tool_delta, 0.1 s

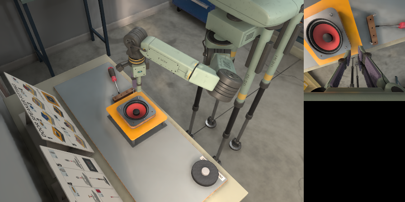R -57 785 771, 0 100 0, -30 0 95, 19. Base. Camera 921, 0 75 66, 100 0 0

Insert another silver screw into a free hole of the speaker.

R501541522500500531501 B500500500
